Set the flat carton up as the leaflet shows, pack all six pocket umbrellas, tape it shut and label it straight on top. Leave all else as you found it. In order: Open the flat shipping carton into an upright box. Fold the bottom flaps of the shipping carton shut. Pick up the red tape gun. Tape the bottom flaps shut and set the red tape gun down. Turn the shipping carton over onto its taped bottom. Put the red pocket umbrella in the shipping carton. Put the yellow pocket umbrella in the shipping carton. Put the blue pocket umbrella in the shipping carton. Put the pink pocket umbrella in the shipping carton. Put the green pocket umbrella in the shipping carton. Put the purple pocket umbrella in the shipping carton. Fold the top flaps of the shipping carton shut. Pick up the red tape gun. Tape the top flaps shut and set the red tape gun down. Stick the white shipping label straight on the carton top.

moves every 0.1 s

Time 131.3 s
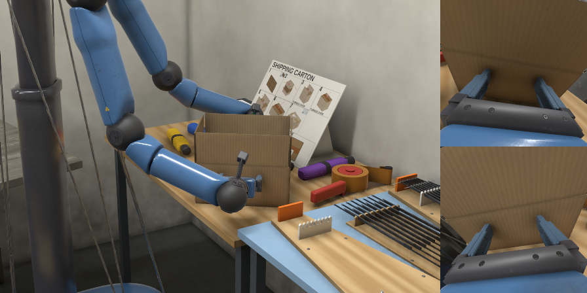C520 R514681694511520597599500488094e440636665 L520681743489520403401500512094e457631788

R498491488 L501492512501500500470
R498483483499500500500 L501484519502499500500
R497478481 L499479525504499500500
R496478481498501499500 L494482532510497499500
R495482483497502499500 L489490539516496499500
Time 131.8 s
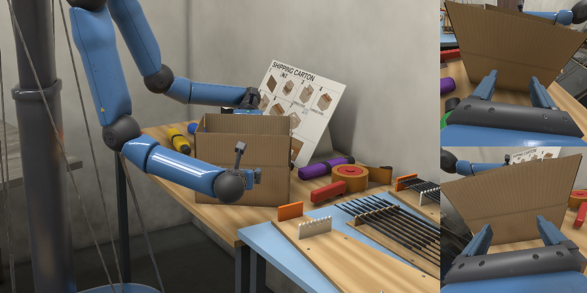C520 R513672685513522597599499487094e437637664 L519673754491529405400500509068e450633790

R494487485497502498500 L483500543522494499500
R494492486497503498500 L480508546527493498500
R494495487496504498500 L477512546529492498500
R494495488496503498500 L476513546530491498500
R494495488496503498500 L475512547530491499500
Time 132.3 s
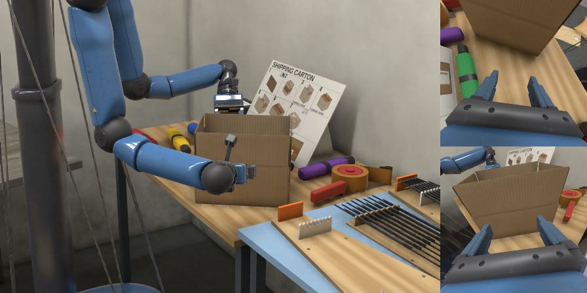C520 R509667677520529594598494481094e432638665 L506677782507576435400503492064e432638787

R494496488495504497500 L473510548530493501500
R494496488495504497500 L471508551530494502500
R494495488496503498500 L469505552530494503500
R494496489496503498500 L469502550528495506500
R495496490496504498500 L471499545525496507500
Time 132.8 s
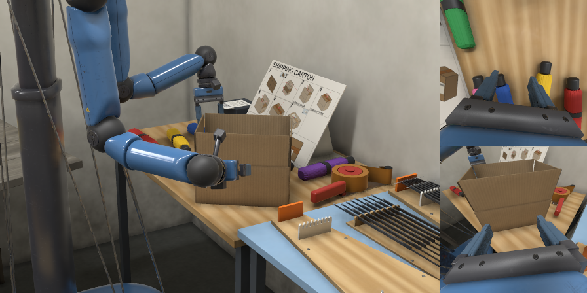C520 R506665670528536589596487475094e427639668 L490679810506599484402503482064e418639781

R496497492496503499500 L478499534519497506500
R498498495497503499500 L486499523513499504500
R499499498 L494500512507500502500
hold
hold
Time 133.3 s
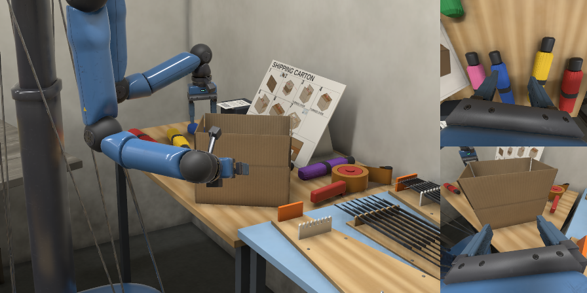C520 R505664668532539587595485472094e425639669 L484679818502600501402502480064e415639780

hold
B500499501
B497496509
B492489524
L499499499 B486482541
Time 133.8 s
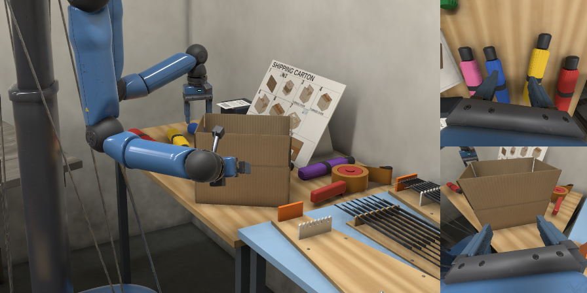C520 R506664671527539588596485477094e426639668 L478680820501600501403501476064e412639778

B482476554
B480472561
B480471564
R501500499 B481472561
B483476554
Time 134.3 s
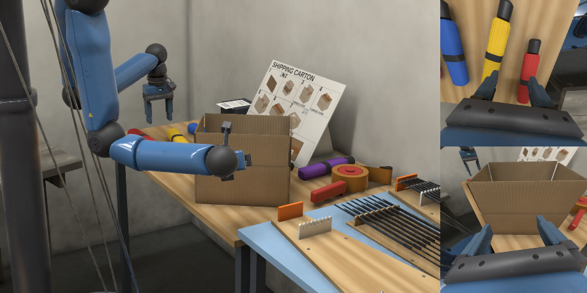C520 R506664681506539592599485500094e429639660 L444679818501600501411502454064e391639764

B487482542
B492489526
hold
hold
hold
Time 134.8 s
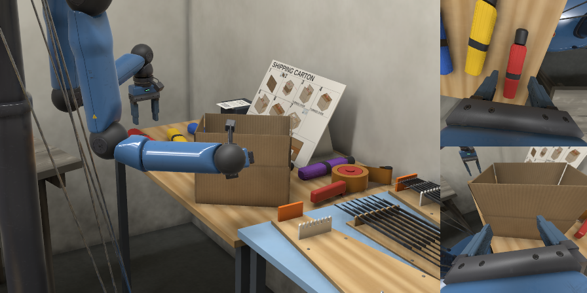C520 R506664684500539592599485506094e431639657 L435679817501600501415502448064e384639758

hold
hold
hold
L499504500
L498511501
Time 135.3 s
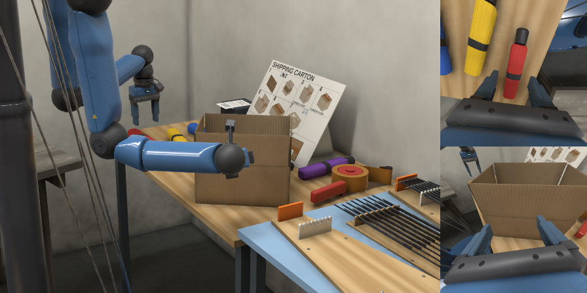C520 R506664684500539592599485506094e431639657 L435680817501600501415502448064e384639758

L497519502499501501500
L497526502
L498528502
L498527501
L499523500
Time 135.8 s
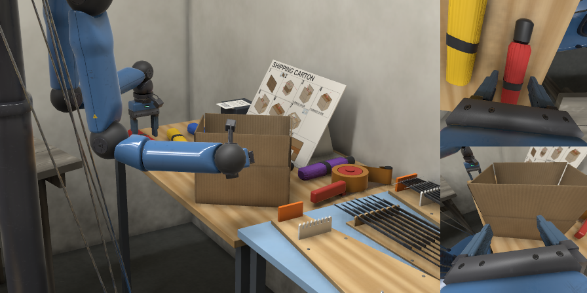C520 R506664684500539592599485506094e431639657 L434695818500600500414500449064e383639757

L499518500500500500460
L500512500500500500460
L500507500500500500460
L500503500
L500501500500500500460
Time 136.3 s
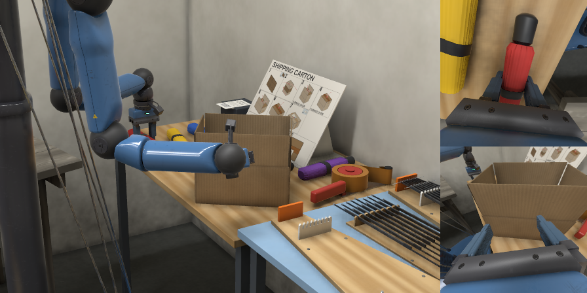C520 R506664684500539592599485506094e431639657 L433700818500600500414500449046e383639756

L500500500500500500490
L500500500500500500490
L500500500500500500490
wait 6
L500500501
hold
hold
hold
L500493500
L501485500
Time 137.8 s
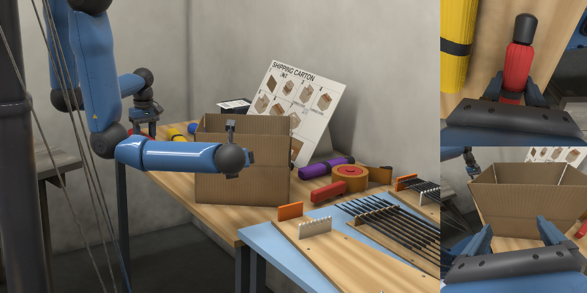C520 R506664684500539592599485506094e431639657 L433699818500600500414500449045e383639757

L504475497500502499500
L508466492500505498500
L516464482501511496500
L524466474501516494500
L530468468501520492500
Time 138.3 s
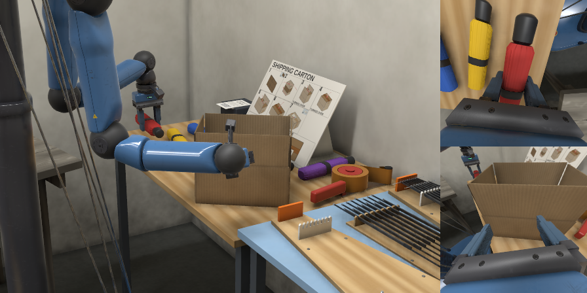C520 R506664684500539592599485506094e431639657 L441682811506600501407506463045e381639756

L534469463501522491500
L535469461501523491500
L535469461501524491500
L535470461502524491500
L535470461502523490500
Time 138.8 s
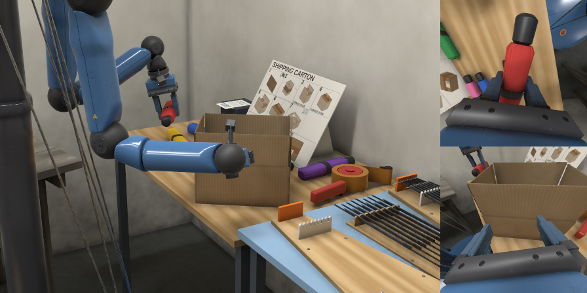C520 R506664684500539592599485506094e431639657 L458666792521598499402521502045e381639758

L535469460501523490500
L535469459501523491500
L535470459501523491500
L535470459502524491500
L535471458502524490500
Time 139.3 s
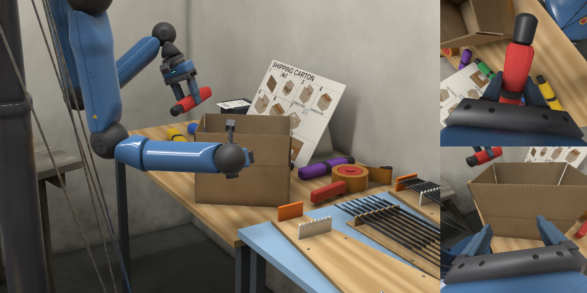C520 R506664684500539592599485506094e431639657 L479648768536593489420537548045e393639762

L535473457502523490500
L535476456503524491500
L535479455504525493500
L536484455505525495500
L535489454507526497500
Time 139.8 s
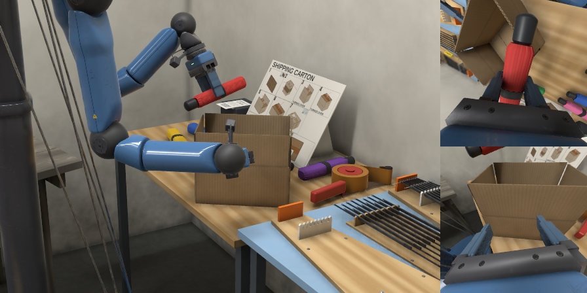C520 R506664684500539592599485506094e431639657 L498636743540588476457541580045e413635760

L534495454508527499500
L532500455510527501500
L528504458511526502500
L524505463510524502500
L518505473507518501500
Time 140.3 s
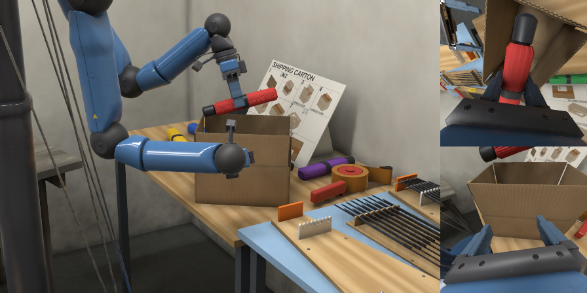C520 R506664684500539592599485506094e431639657 L515637720525594476502524597045e434625749

L511503483505511500500
L505501493502505499500
hold
L500499501500500500500
L500499500
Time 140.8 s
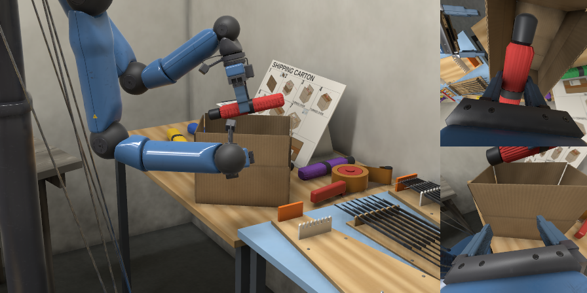C520 R506664684500539592599485506094e431639657 L518638715523595478512520597045e437622747

L500501499
L499506498500501502500
L498513497500502505500
L498524496499502510500
L497535494499502513500
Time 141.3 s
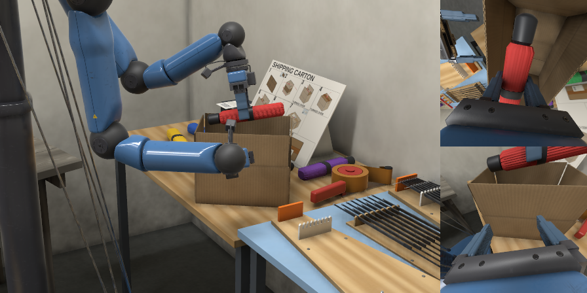C520 R506664684500539592599485506094e431639657 L517645714514596477512521597045e439621746

L496540493499503513500
L497542492499503510500
L497541492499501506500
L497540493499500502500
L498540494498500500500
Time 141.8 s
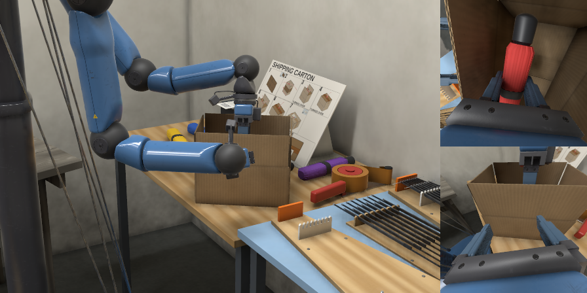C520 R506664684500539592599485506094e431639657 L516669710497597475512525596045e441619745

L499540494498500500500
L499539494
L499536494499500500500
L500529495
L500522497499500499500
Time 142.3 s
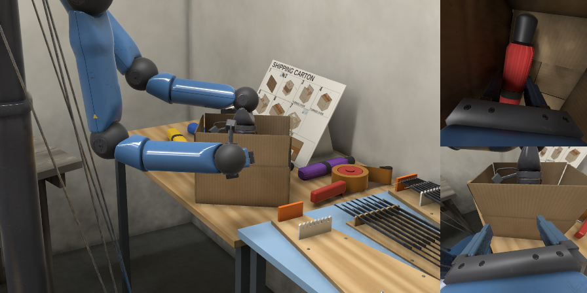C520 R506664684500539592599485506094e431639657 L515690706496596473511527595045e442618744

L500517498
L499514498
L500509499
L500505499500500500510
L500502499500500500509
